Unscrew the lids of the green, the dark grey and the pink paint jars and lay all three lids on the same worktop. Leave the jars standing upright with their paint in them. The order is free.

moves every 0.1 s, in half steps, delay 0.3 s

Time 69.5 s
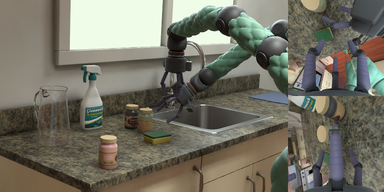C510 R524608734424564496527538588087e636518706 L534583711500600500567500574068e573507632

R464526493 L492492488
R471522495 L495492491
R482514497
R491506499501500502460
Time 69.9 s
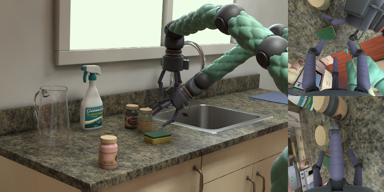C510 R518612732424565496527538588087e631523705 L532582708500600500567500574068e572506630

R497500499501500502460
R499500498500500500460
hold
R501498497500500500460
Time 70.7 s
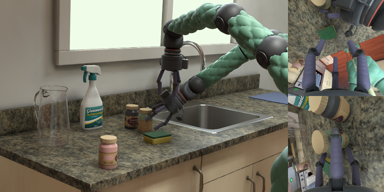C510 R513616732424564495527538588068e627527705 L531581707500600500567500574068e572506629

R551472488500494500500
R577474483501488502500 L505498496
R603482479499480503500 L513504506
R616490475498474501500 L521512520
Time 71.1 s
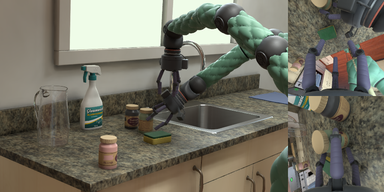C510 R515615731424565495527538588068e628526705 L531581707500600500567500574068e572506630

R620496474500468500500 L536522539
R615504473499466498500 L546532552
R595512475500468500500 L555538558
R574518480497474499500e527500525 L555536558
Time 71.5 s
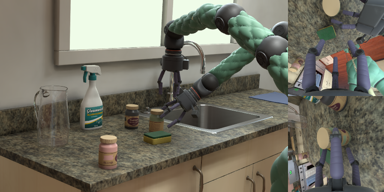C510 R530612729424564489518538591069e639519706 L532582708500600500567500574068e572506630

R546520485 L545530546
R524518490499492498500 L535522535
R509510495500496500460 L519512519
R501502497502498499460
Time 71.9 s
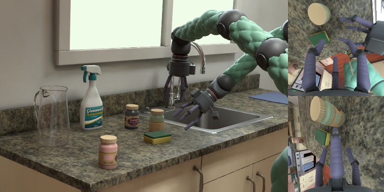C510 R546613725427564475502538592069e648515709 L540588717500600500567500574068e575512638

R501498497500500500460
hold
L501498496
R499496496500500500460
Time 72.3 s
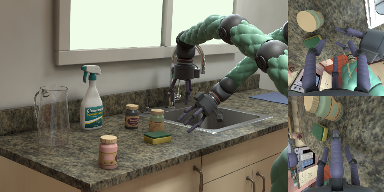C510 R549616724428564472499539592058e649516711 L545592722500600500567500574068e577515642

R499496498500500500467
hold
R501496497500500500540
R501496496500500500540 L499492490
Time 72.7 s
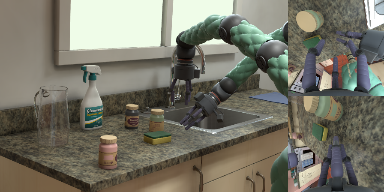C510 R549616724428564472499539592012e649516711 L545592723500600500567500574068e577515642

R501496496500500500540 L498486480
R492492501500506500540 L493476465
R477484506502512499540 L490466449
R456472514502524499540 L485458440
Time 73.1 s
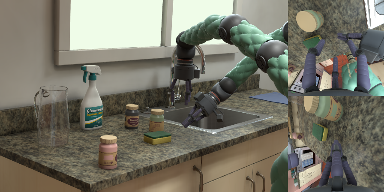C510 R549616724428564472499539592002e649516711 L545592722500600500567500574068e577514642

R435460521502536499540 L485458435
R434458524502542499540 L485462442
R442462521500538500540 L489470453
R463472514501528502540 L494478468
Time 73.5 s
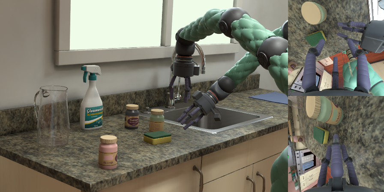C510 R546614726427564477505539592042e648515710 L543587716500600500567500574068e576508635

R480484509501516502539
R494492502
hold
hold
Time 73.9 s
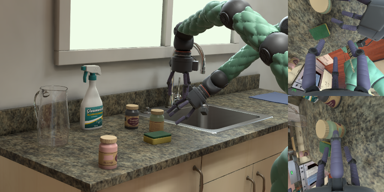C510 R536609730424565493525538589064e644513705 L541582707500600501567500574068e575502628

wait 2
R492504496
R484512497
R471524495
R461530496
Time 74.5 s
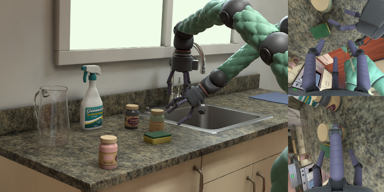C510 R535608730423564496527538588087e644513705 L541582707500600500567500574068e575501628

R460532494
R463528495
R475518495
R486510496500500500460
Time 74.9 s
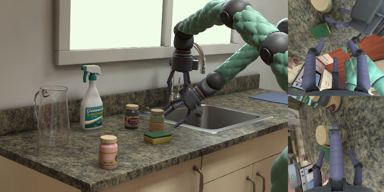C510 R531612730424564495527538588087e640517705 L541582707500600500567500574068e575502628

R495502497500500500460
R497500499500500500460
hold
R501498497500500500460
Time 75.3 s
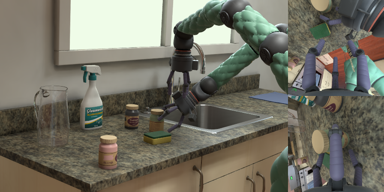C510 R525616730424564495527538588087e635522705 L541582707500600500567500574068e576501628

R501498497500500500490
R501498497500500500490
R501498497500500500490
R503496497
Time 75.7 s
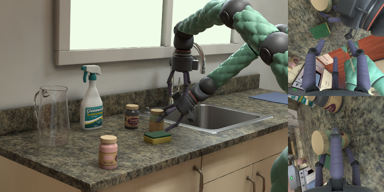C510 R525616730424564495527538588069e635522705 L541582707500600500567500574068e575501628

R507488496
R515480495
R533474491500494500500
R551474488501488502500
R570480483501480502500 L504504507
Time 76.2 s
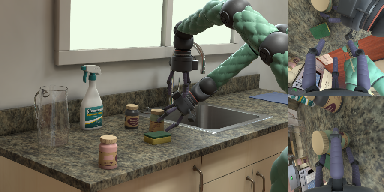C510 R525616729424565495527539588069e635522705 L541582707500600500567500574068e575502628

R580488480501474502500 L506512519
R584496479500468500500 L510522539
R580504480500466500500 L514530550
R566512483500470500500 L517534558
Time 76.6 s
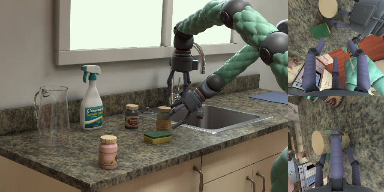C510 R534613727424564490520538590069e640517706 L541582707500600500567500574068e575502628

R550516486500476500500 L516536556
R529516491500484500500 L513530546
R513512494 L511522534
L508512518
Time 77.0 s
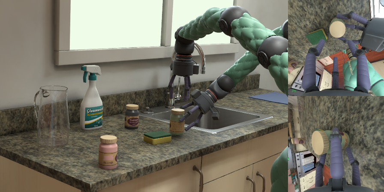C510 R546614725427564476504538592069e648515708 L543588716500600500567500574068e576508635

hold
hold
hold
hold
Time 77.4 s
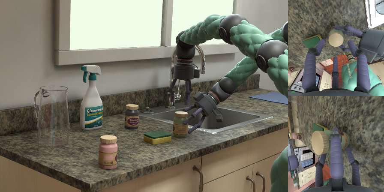C510 R549616724428564473499538592069e649516710 L545592722500600500567500574068e577514642

hold
L499496496
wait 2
L499506496
L499516496
L501532496
L501542497
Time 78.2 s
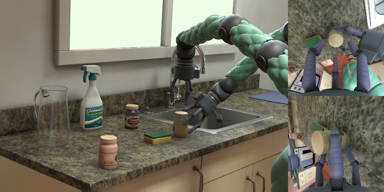C510 R549616724428564473499538592069e649517710 L545592722500600500567500574068e577515642

L501544497
L501538496
L499526496
L501514496500500500460
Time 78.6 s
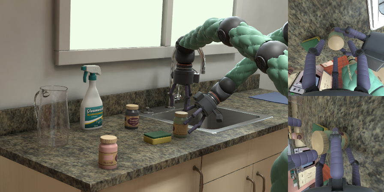C510 R549616724428564473499538592069e649517710 L544598722500600500567500574068e577516642

L501506497500500500460
L501502497500500500460
hold
hold
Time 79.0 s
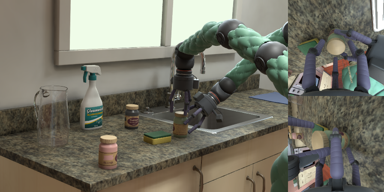C510 R549616724428564473499538592069e649517710 L544602722500600500567500574068e576518643

hold
L499496496500498500460
L501496496500482500460
L501496496500462500490
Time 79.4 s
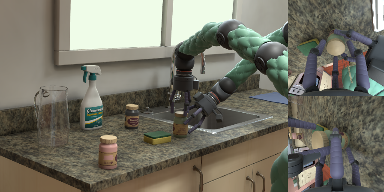C510 R549616724428564473499538592069e649517710 L544603722500600500567500574056e576519643

R501498497 L501496497502434499490
L501496497502408499490
L499496498501384502500
L499496498501368502500
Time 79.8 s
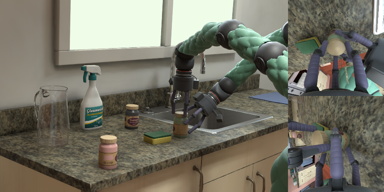C510 R549616724429564471497538592069e649517710 L544603722500600499558500581051e576519643

L499496498501360502500
L501496497501360502500
L501496497501360502500
L501496497501360502500
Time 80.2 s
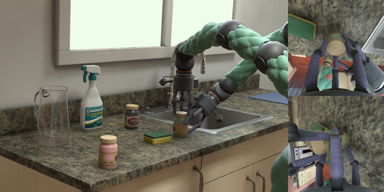C510 R549616724428564472498538592068e649517710 L544603722500600500495500600051e576519643

L501496497501360502500
L501496497501358502500
L499496498500358500500
L499496498500358500500
